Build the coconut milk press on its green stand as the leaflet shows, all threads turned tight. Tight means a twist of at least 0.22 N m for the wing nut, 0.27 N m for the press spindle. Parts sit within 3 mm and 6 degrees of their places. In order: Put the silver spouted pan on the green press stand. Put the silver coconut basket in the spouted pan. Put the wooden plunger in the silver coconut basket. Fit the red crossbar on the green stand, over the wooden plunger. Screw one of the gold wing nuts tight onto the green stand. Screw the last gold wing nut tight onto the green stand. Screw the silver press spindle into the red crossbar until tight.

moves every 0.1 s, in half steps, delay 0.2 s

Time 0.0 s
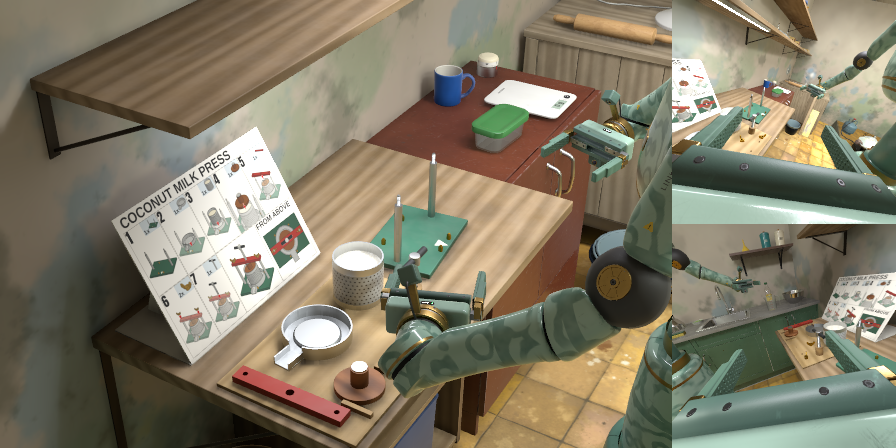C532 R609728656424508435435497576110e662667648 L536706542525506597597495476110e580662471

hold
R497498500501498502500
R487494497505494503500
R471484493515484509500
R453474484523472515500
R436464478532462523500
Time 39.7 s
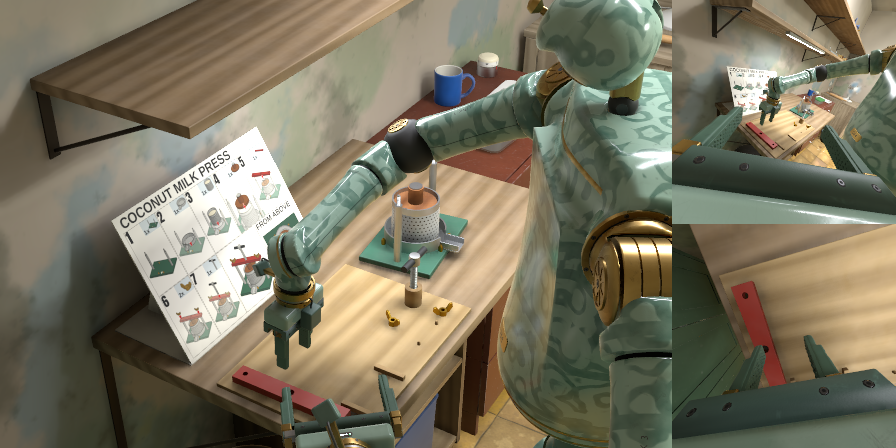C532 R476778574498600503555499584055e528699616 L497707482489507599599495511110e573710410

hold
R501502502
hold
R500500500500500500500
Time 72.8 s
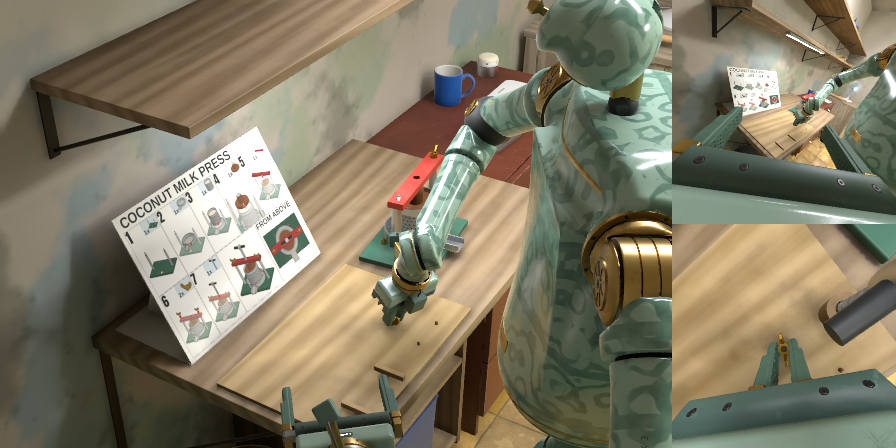C532 R524787618480593532585500553015e569701654 L497707482490506599599495511110e573710410

R506442487500496500500
R504416494500492500500
R504404505500492500500
R503406516502490499500
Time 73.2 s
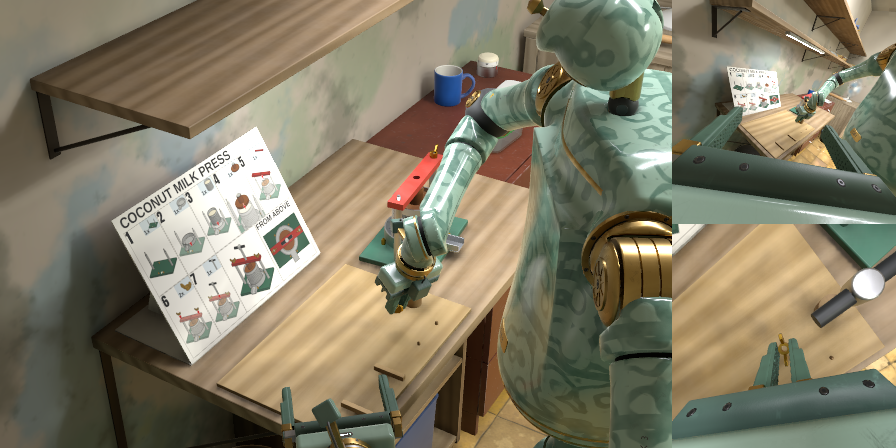C532 R525774615479593531583500556015e570697657 L497707482490506599599495511110e573710410

R503414539502488499500
R504426562500488500500
R507440576500488500500
R507450584500488500500
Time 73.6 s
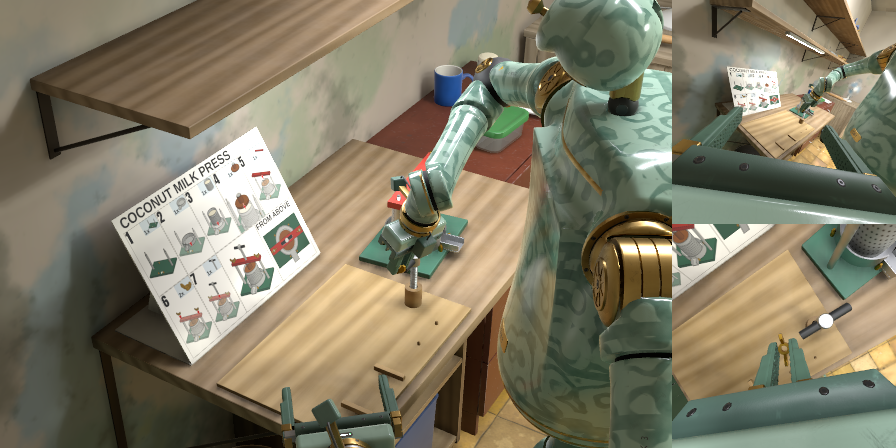C532 R525756623477593529578500562015e576682664 L497707482490506599599495511110e573710410

R507458589500490500500
R505464591500490500500
R506468593501490502500
R507468595501490502500
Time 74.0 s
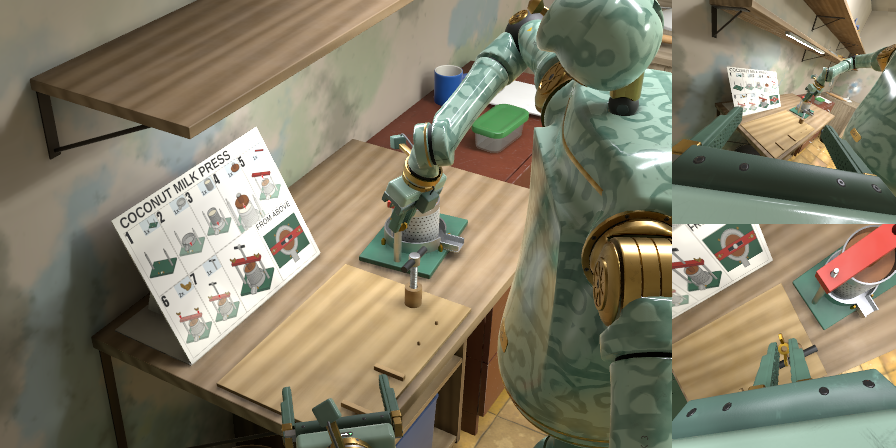C532 R527746642475593527573500568015e590663669 L497707482490506599599495511110e573710410

R506470593500490500500e552442493
R506474587500492500500e544456492
R505492564501494502500e525480494
R503510539503496501500e506496498
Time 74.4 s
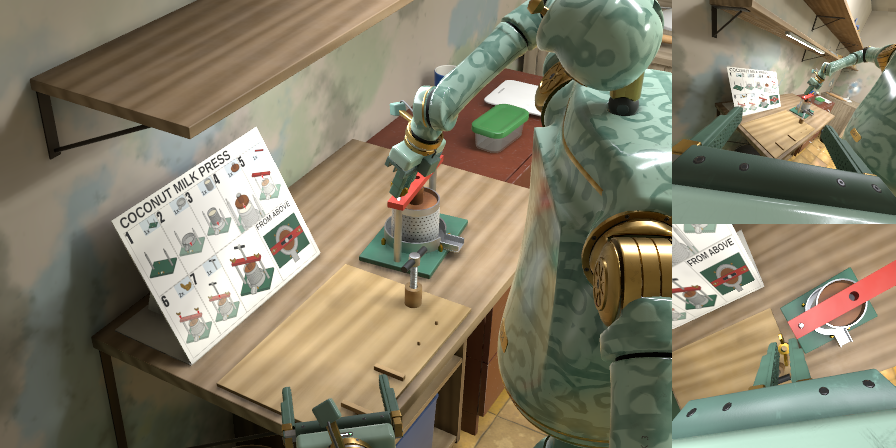C532 R529740662473593525568500573015e601650667 L497706482490506599599495511110e573710410

R501512516502498499500
hold
hold
hold
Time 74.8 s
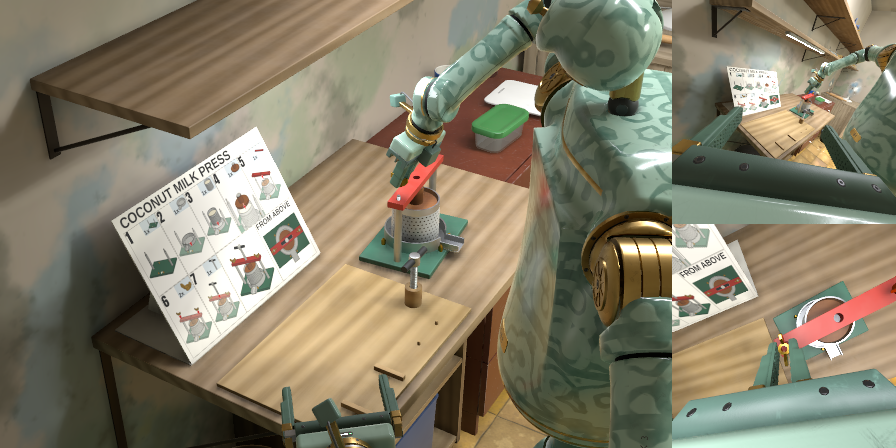C532 R529742667472593525567500575015e602649667 L497707482490507599599495511110e573710410

hold
R501512502
R499524504
R499524503
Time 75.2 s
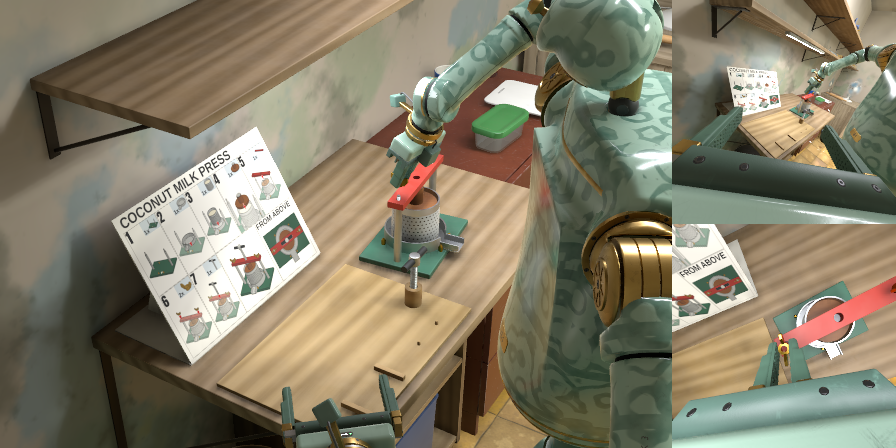C532 R529743667472593525567500575015e602650667 L497707482490506599599495511110e573710410

R500520500
R502518499
R500516500
R500508500
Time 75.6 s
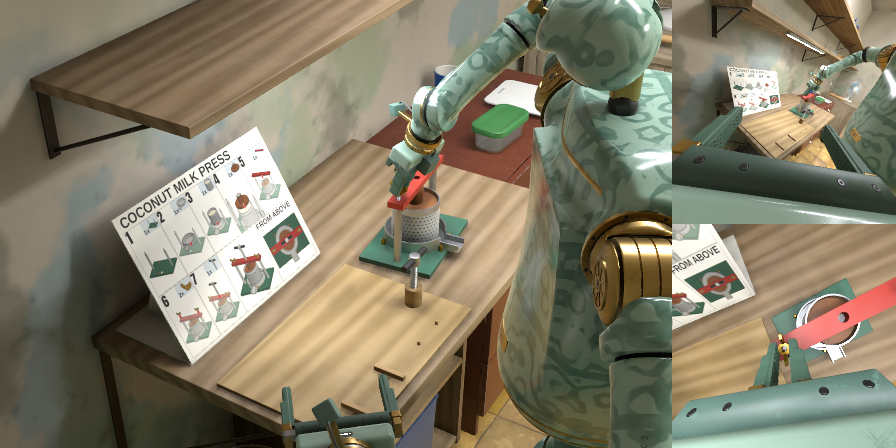C532 R529748668472593525567500575015e600652668 L497707482490507599599495511110e573710410

hold
hold
R500504500
R500506500
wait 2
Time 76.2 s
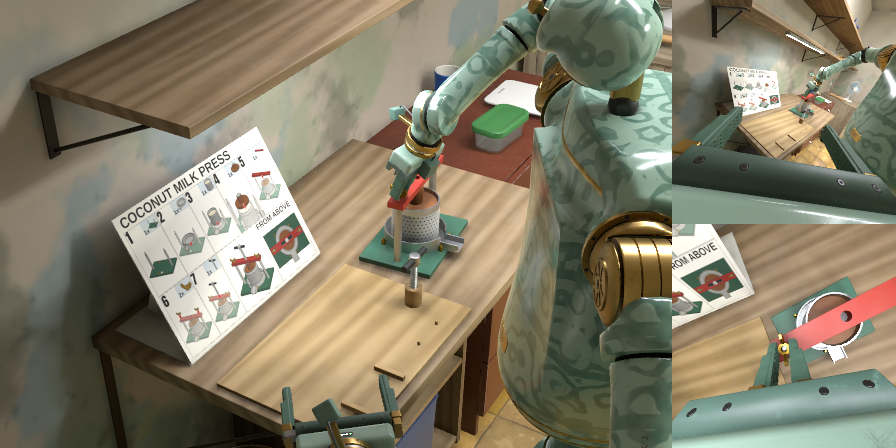C532 R529749668472592526567500575015e599653668 L497707482490506599599495511110e573710410

R500500500
R500494500
hold
hold
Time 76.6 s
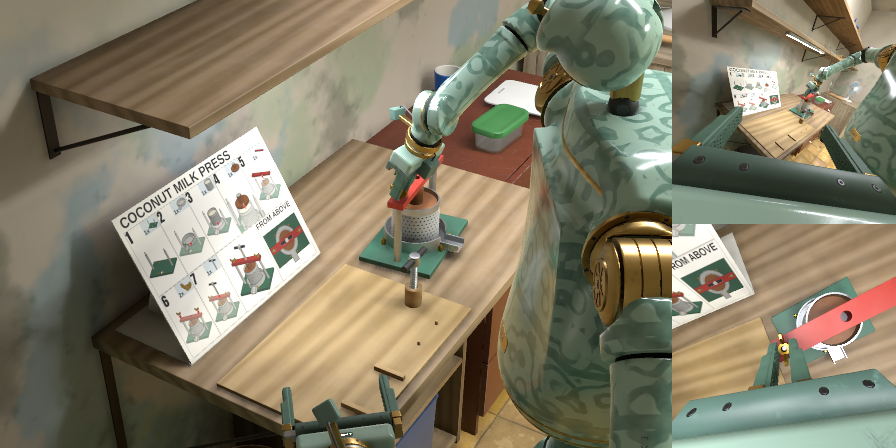C532 R529749668472593525567500575015e599653668 L497707482490507599599495511110e573710410

R500492500
hold
R500500500
R500506500
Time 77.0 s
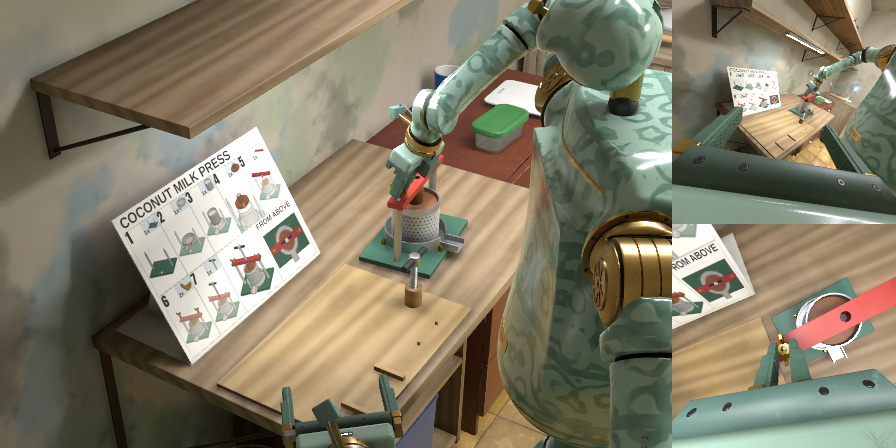C532 R529748668472593526567500575015e600652668 L497706482490506599599495511110e573710410

R500508500500502500500
R500504500500512500500
R502500499500522500500
R500500500500528500500
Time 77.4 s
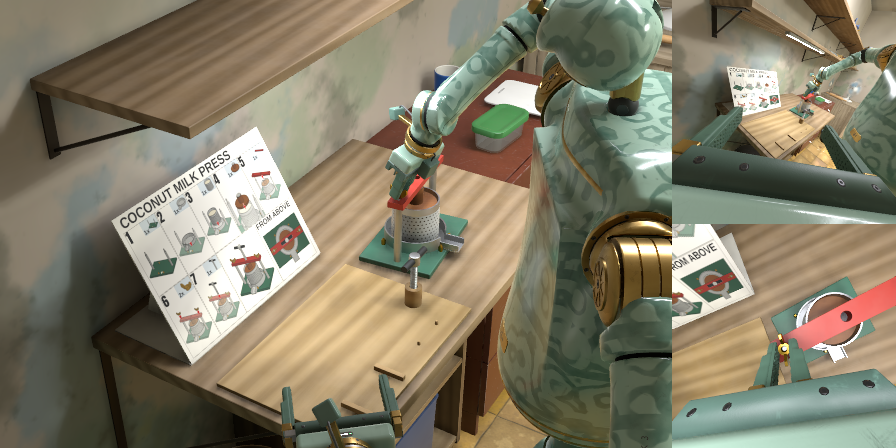C532 R529749668473593527569500572015e599653668 L497707482490506599599495511110e573710410

R500500500500528500500
R503500501500528500500
R502500499500530500500
R500500500499530498500
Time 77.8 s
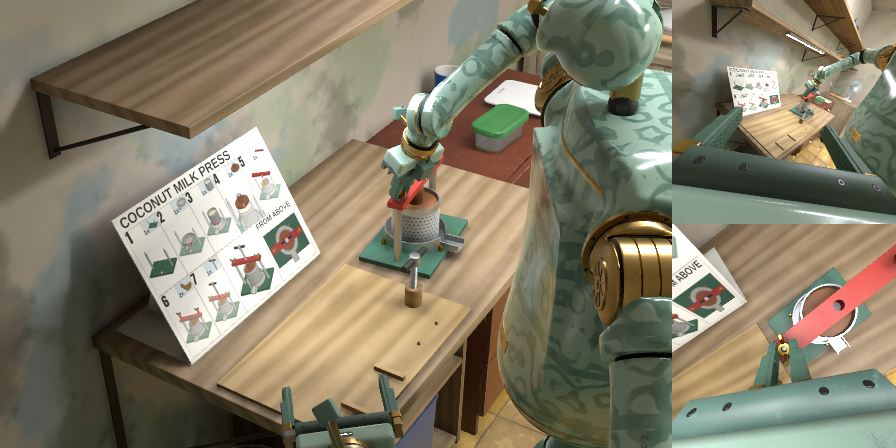C532 R529749668479592532583500556015e597656668 L497707482490506599599495511110e573710410

R500500500497526499540
R500498500498516501500
hold
hold
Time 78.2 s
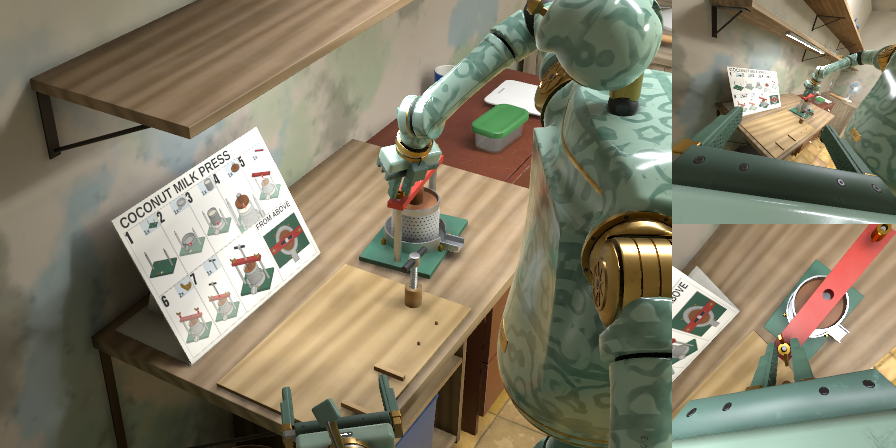C532 R529749668485593534592500540050e594658669 L497707482490506599599495511110e573710410

hold
R497494497
R490490491
R489492468500496500500
R488496447500494500500
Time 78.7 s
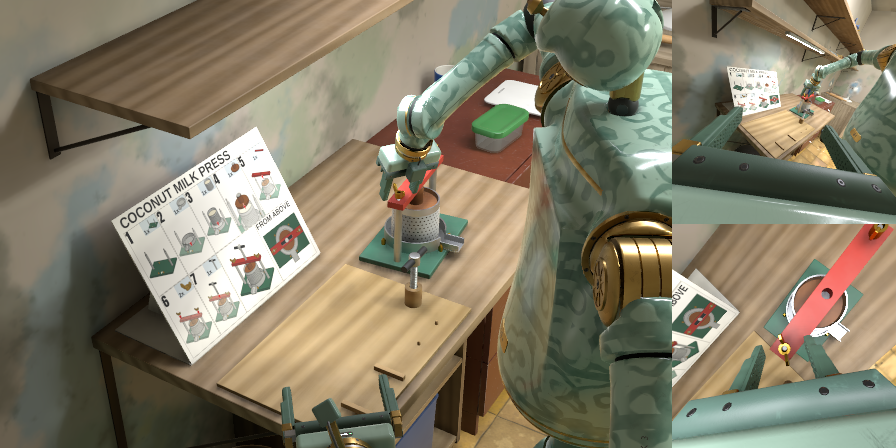C532 R528748668485593534592500540055e594658669 L497707482490506599599495511110e573710410

R476500453502492499500
R461500473502492499500
R454500501500492500500
R454500526498492501500
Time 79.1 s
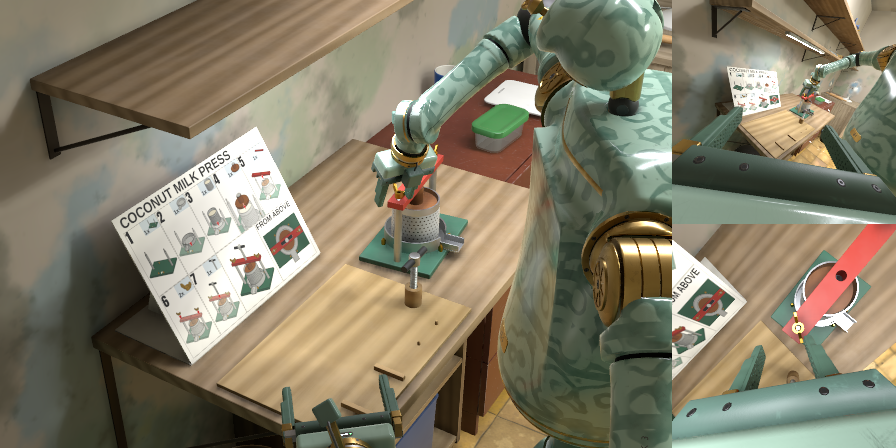C532 R524747659484592534590499544056e589664669 L497707482490506599599495511110e573710410

R471500546498492501500
R491500556501492502500
R519500544501492502500
R539500523501492502500
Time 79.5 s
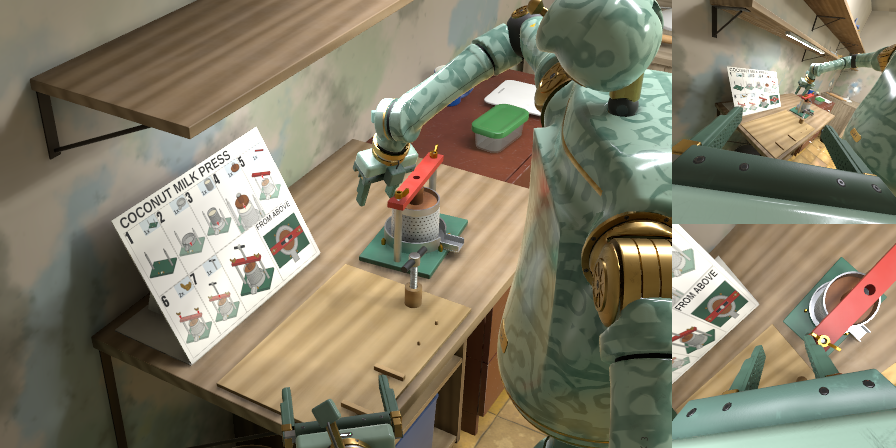C532 R517747665482593532587500549055e588664669 L497707481489506599599495511110e573710410

R549500496502492499500
R550500473502492499500
R537502454500494500500
R519502443499494498500
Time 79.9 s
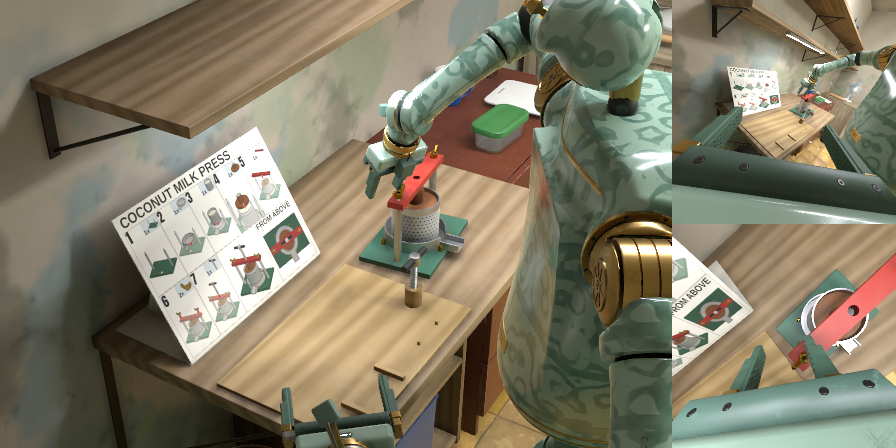C532 R524747668480592532584500554054e594658669 L497707482489506599599495511110e573710410

R490498451499492498500
R466500469498492501500
R451500498498494501500
R451500523500494500500
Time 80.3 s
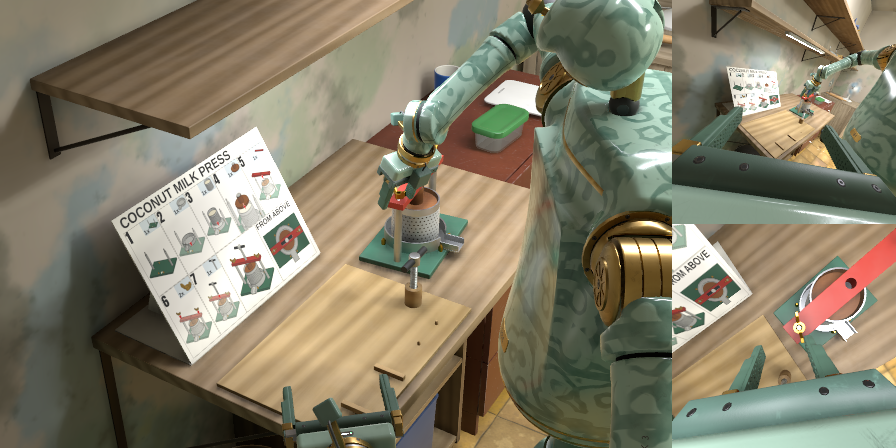C532 R525747658478593531581499558056e592660669 L497706482490506599599495511110e573710410

R467500545500492500500
R490500552501492502500
R517498543501492502500
R538500525500492500500
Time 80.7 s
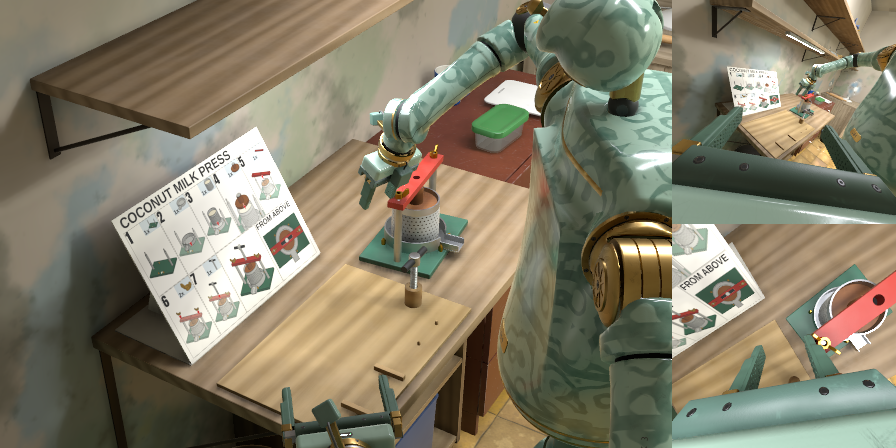C532 R517748664477593529578500563055e590662669 L497707482489506599599495511110e573710410

R551500500500492500500
R554500478500492500500e533472497
R542502456500494500500
R524502446499494498500
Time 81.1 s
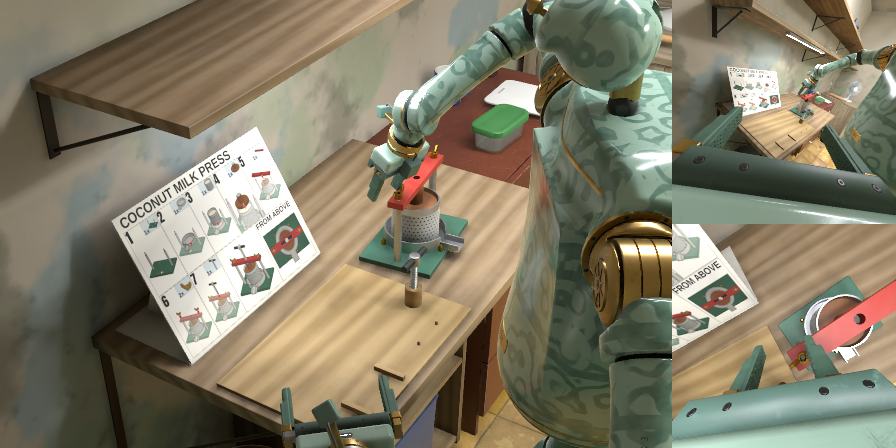C532 R524747666474592528574500567054e597655668 L497707482489506599599495511110e573710410

R492500452499492498500
R466500467499492498500
R451500493500494500500
R449500519500492500500
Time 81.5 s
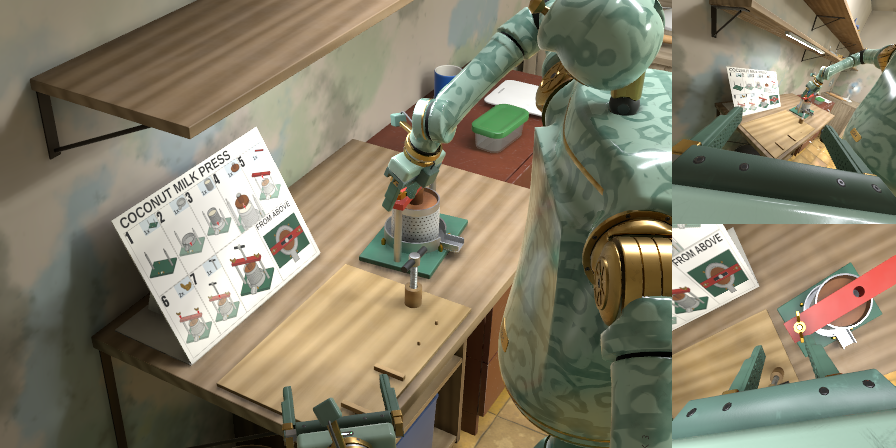C532 R527748657473593527570500571056e595658669 L497706482490506599599495511110e573710410

R463498542501492502500
R483498550499492503500
R514500542498492501500
R537500528500492500500
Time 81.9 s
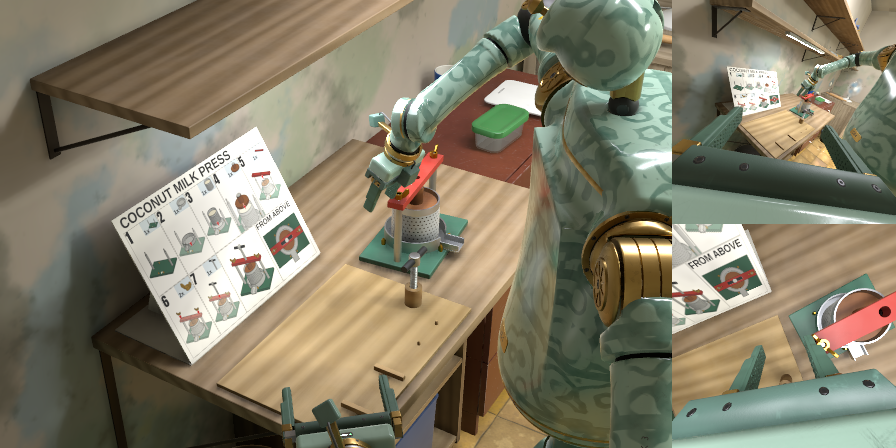C532 R518748662472593525566500575055e593660669 L497707482489506599599495511110e573710410

R552500504503492501500
R557500481502494499500
R545502459499494498500
R527502449499492498500
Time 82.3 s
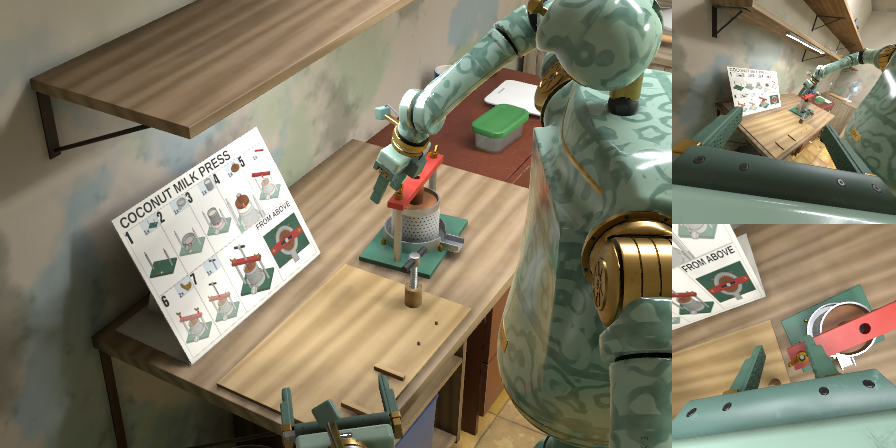C532 R525748665470592523562500579054e598653668 L497707482489506599599495511110e573710410

R493500454500492500500
R468500467500494500500
R451500491498494501500
R446500516498492501500
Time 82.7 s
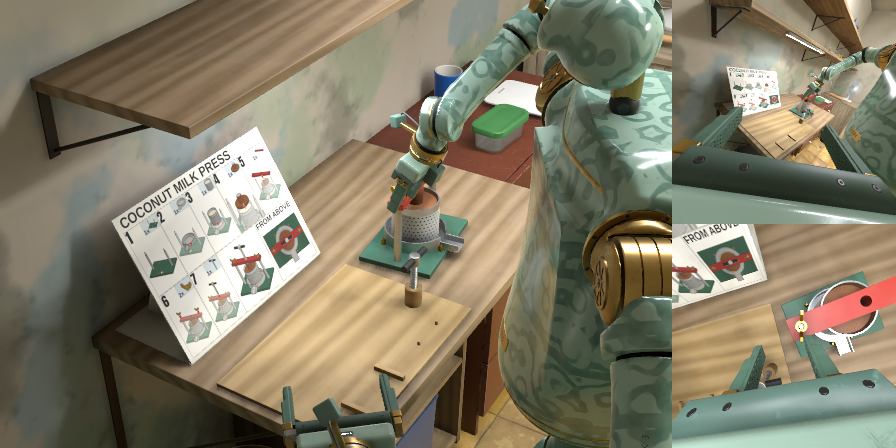C532 R528748657469593522557499582056e597655668 L497706482490506599599495511110e573710410

R460500539500492500500
R482500548501492502500
R512500540501492502500
R537498528501492502500
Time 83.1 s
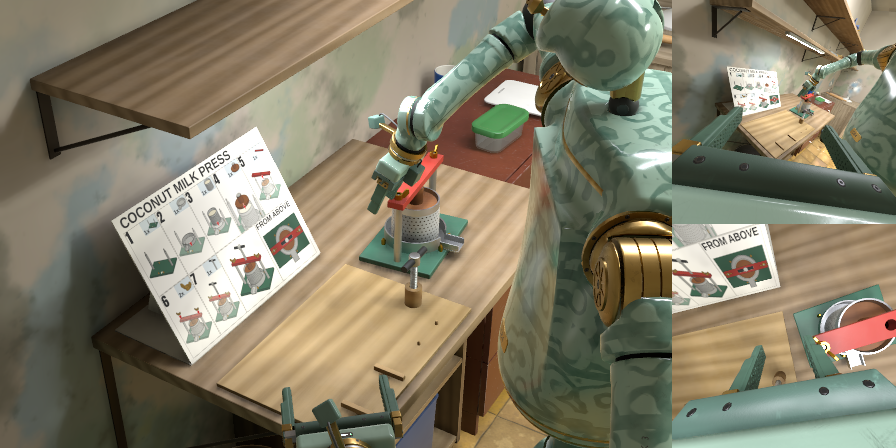C532 R519748661469593520553500585055e594658669 L497707482489506599599495511110e573710410

R551500506502492499500
R553502488502494499500e528474495
R535506499500496500500e518486496
R516508518499500498483e508494499
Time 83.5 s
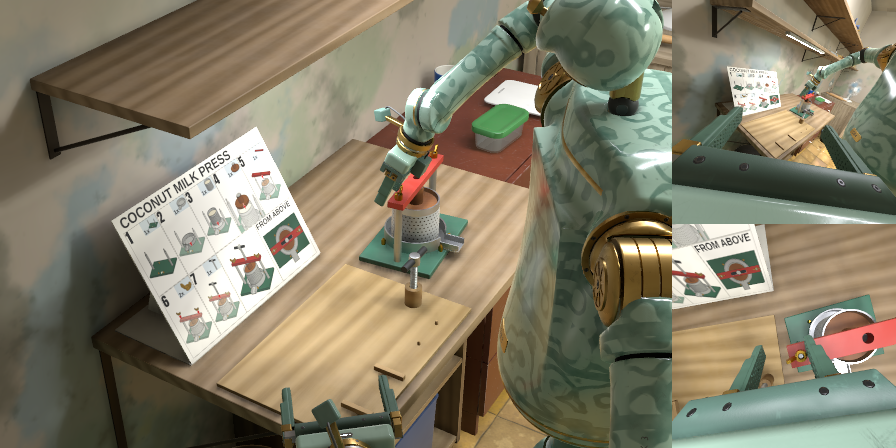C532 R525748664467592518547500588054e600652668 L497707482489506599599495511110e573710410

R503504520e500502500
R500502513
hold
R500500500
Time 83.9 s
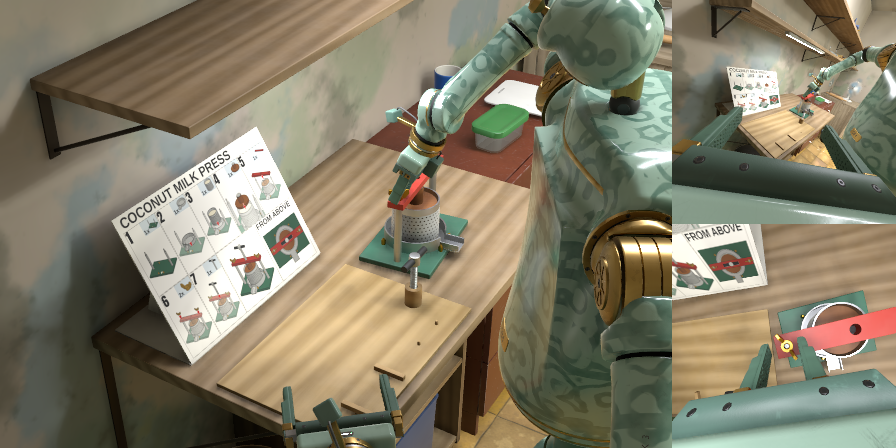C532 R529749667467593518547500588038e601651668 L497707482490507599599495511110e573710410

R500500500
R500500500500500500463
hold
hold
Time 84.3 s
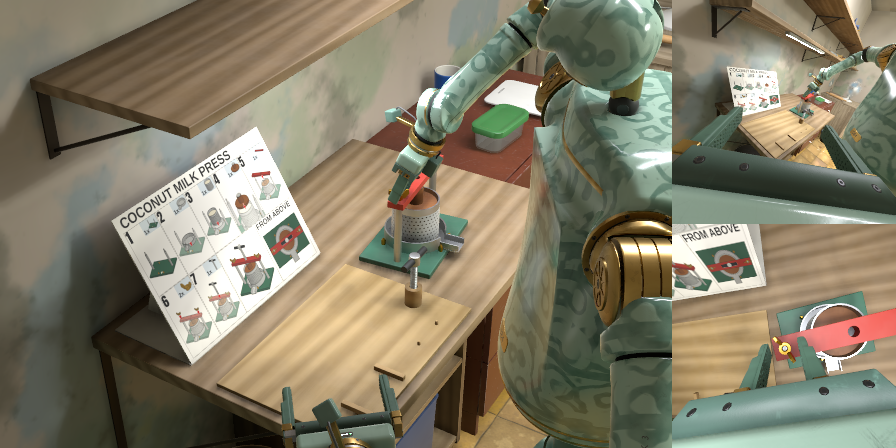C532 R529749668467593518547500588038e601651668 L497706482490506599599495511110e573710410

hold
hold
hold
R500498500500514500500
R500498500500528500500
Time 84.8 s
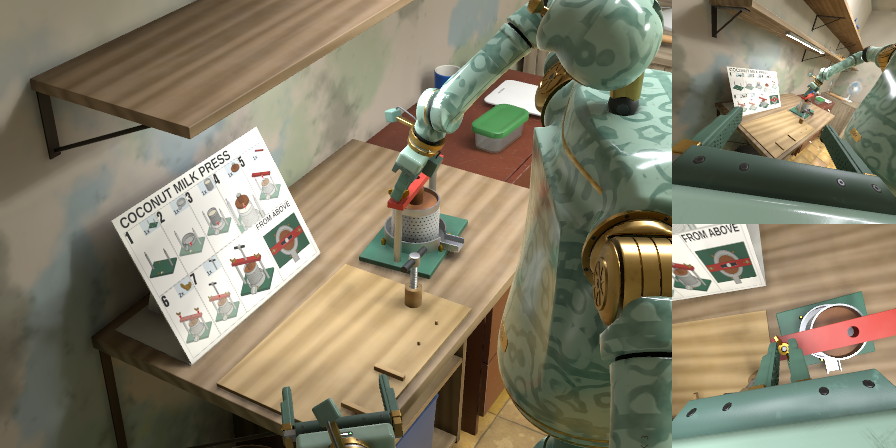C532 R529749668467593518547499588014e601651668 L497707482490507599599495511110e573710410

R500500500498534501500
R500500500498536501500
R500500500500536500500
R500500500500536500500
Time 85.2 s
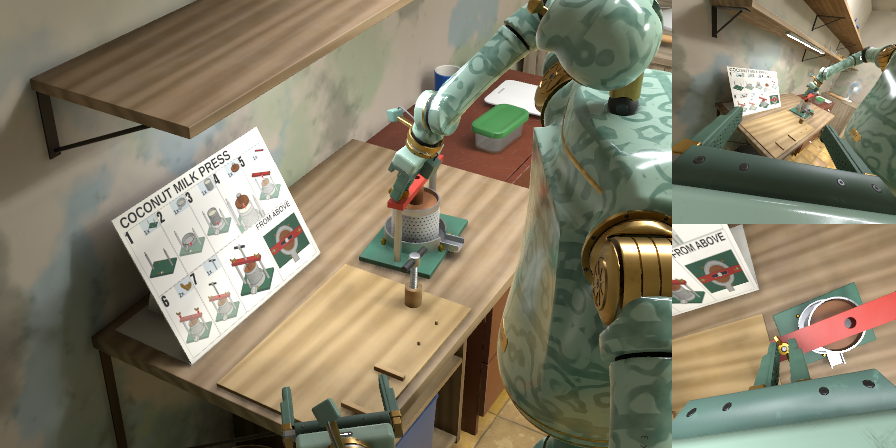C532 R529749668471593524564500577014e599653668 L497707482490506599599495511110e573710410

R502500499500534500500
R502500499500534500500
R502500499500536500500
R502500499500536500500
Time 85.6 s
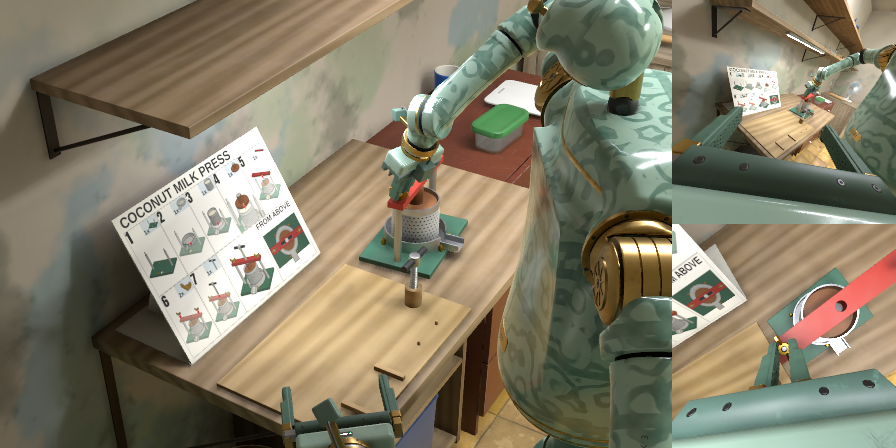C532 R529749668479593531582500557014e596656668 L497707482489507599599495511110e573710410

R501500497500534500500
R501500497500534500500
R502500499498534501500
R502500499498534501500
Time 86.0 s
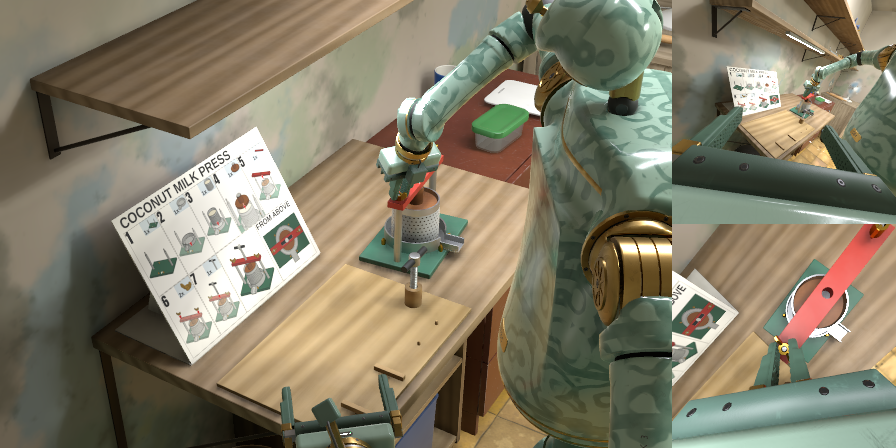C532 R529749668487592536594500534014e593660669 L497707482490507599599495511110e573710410

R502500499499536498500
R501500497499536498500
R501500497500536500500
R501500497500536500500
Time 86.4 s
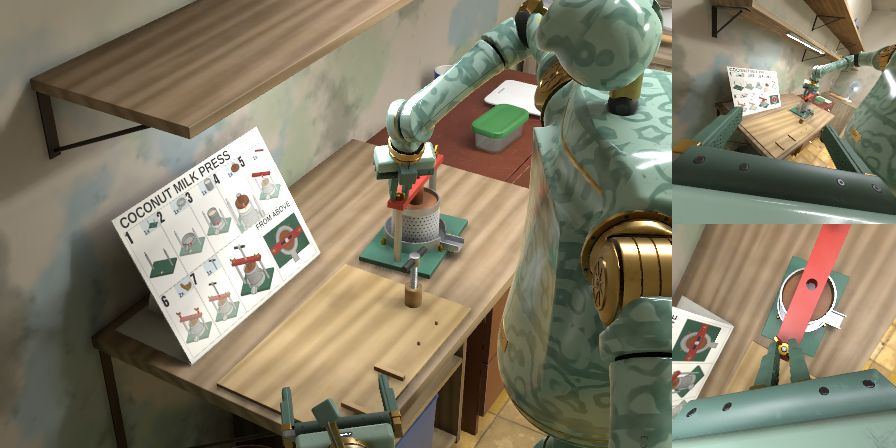C532 R529749668497593538600500508014e590663669 L497707482489507599599495511110e573710410

R501500497500538500500
R501500497500538500500
R501500497500538500500
R501500497497536499500
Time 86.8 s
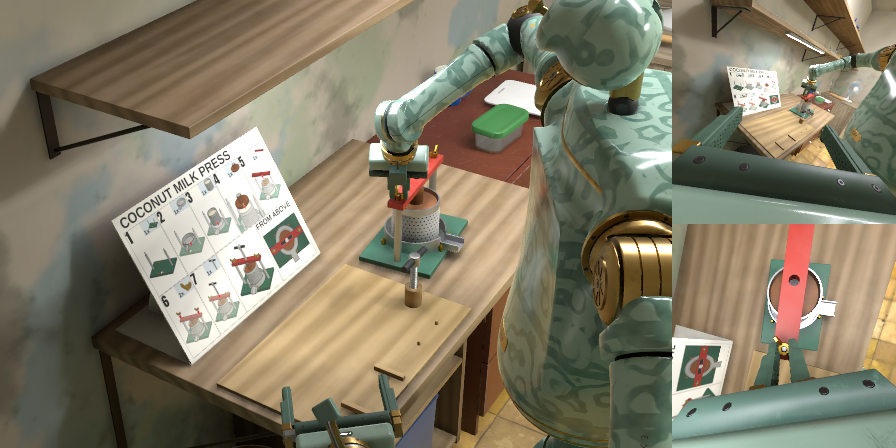C532 R529749668507592537598500482014e586666668 L497707482490507599599495511110e573710410

R499500498497524499500
hold
hold
hold
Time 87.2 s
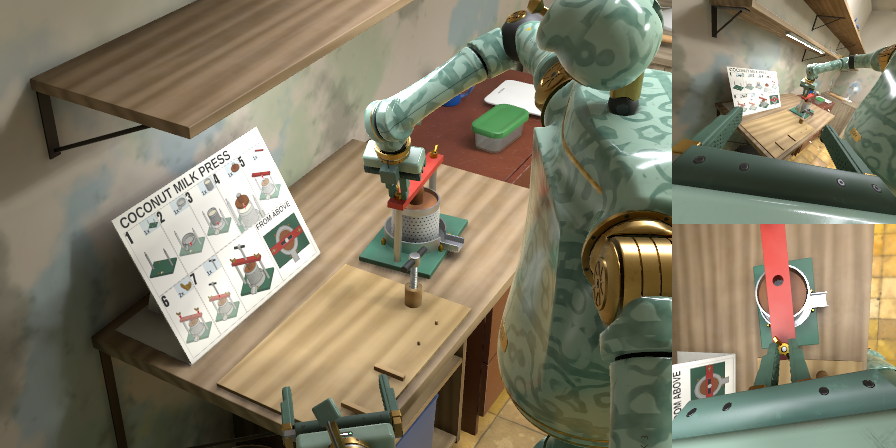C532 R530749668513593535594500465015e585668668 L497706482490507599599495511110e573710410

R499500498499518498500
R499500498499532498500
R499500498499538498500
R499500498499536498500
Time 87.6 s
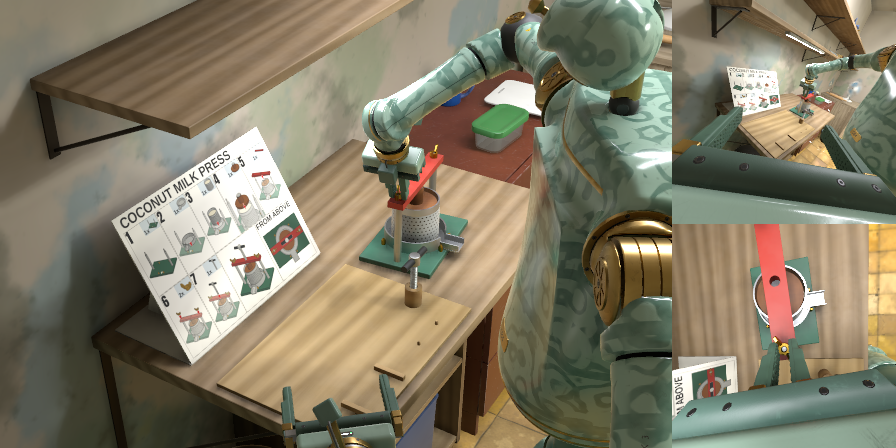C532 R530749668516593534590500456015e584669668 L497706482490507599599495511110e573710410

R499500498499524498500
hold
hold
R499500498500508500525
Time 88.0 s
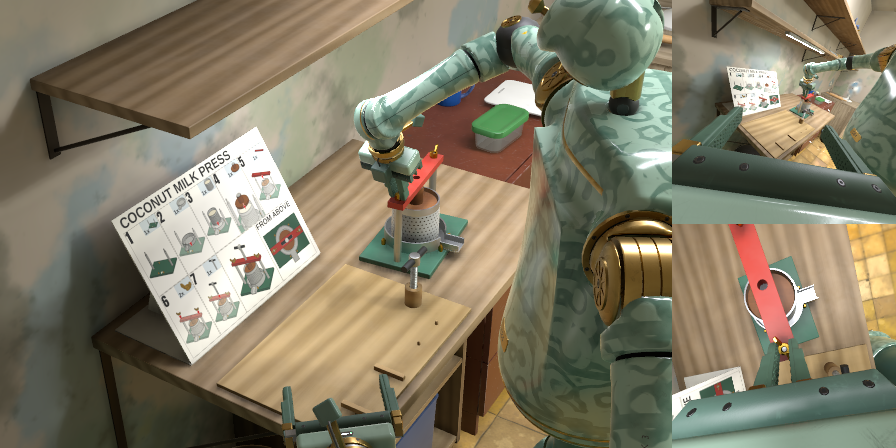C532 R530749668521593532583500444015e582670668 L497706482490507599599495511110e573710410

hold
R499500498499506498500
hold
hold
hold
